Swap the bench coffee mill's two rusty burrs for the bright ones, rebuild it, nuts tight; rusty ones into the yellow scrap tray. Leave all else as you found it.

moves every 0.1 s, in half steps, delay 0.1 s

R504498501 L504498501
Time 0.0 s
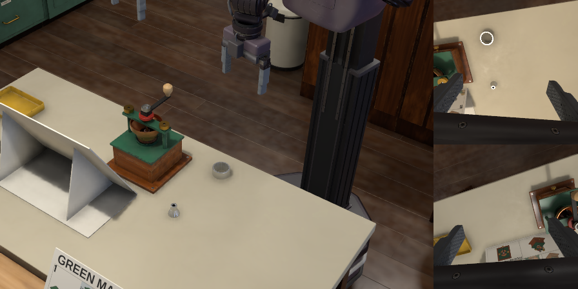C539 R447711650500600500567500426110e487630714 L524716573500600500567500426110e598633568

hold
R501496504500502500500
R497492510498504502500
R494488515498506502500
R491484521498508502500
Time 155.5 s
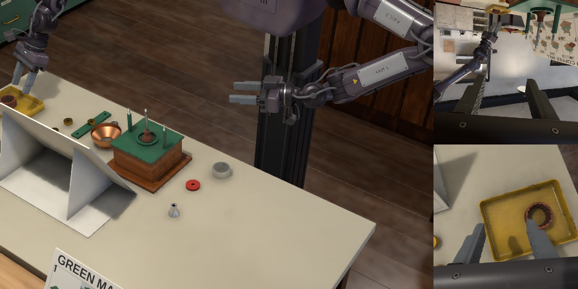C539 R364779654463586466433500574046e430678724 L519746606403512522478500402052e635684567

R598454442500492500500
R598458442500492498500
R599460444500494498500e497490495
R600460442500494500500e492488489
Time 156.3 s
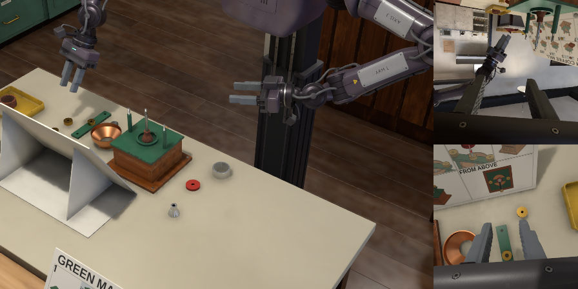C539 R406762628466586463426500568034e431674726 L519746606403512522478500402052e635684567

R602468443500492498500
R602470443500494500500
R602472443500494500500e480478404
R602474443500494500500
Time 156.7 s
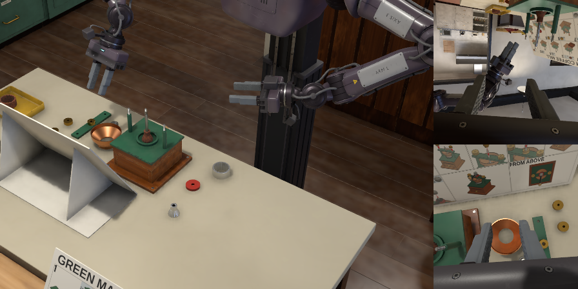C539 R428755616468586461423500564034e426672712 L519746606403512522478500402052e635684567

R602476443500494500500
R602480443500492500500
R599484444500494500500e515486377
R586496454500496500500e523488390
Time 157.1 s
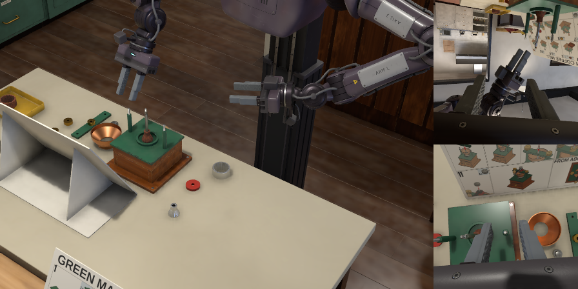C539 R450750603470586459419500559034e425667688 L519746605403512522478500402052e635684567

R566512463500496500500
R535532483
R510546498
R499560504
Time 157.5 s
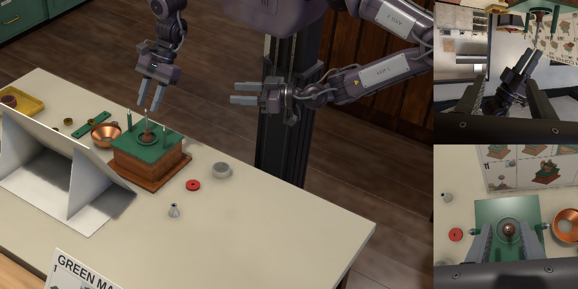C539 R462755596471586459418500558034e429668669 L519746605403512522478500402052e635684567

R497562504
R499554504
R502538502
R502520502
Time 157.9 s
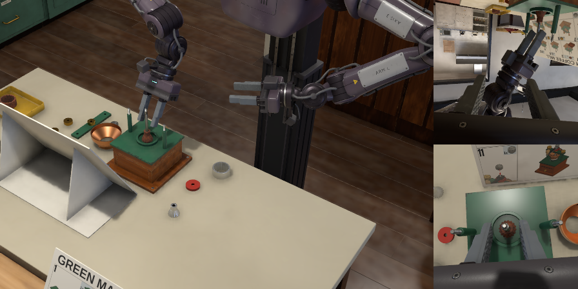C539 R462767596471587459418500558034e430675668 L519746605403512522478500402052e635684567

hold
hold
hold
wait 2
R497500504
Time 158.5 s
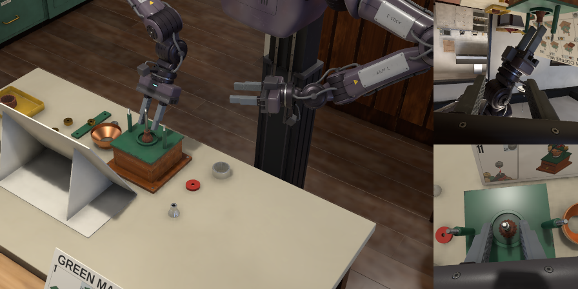C539 R462769596471586459418500558034e430677668 L519746605403512522478500402052e635684567

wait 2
R499498504
hold
R500500502
R500514502
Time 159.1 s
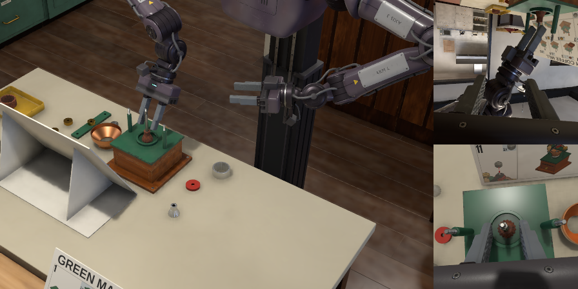C539 R462769596471586459418500558034e429677668 L519746605403512522478500402052e635684567

R499528504
R499526504
R500516502
R502508502
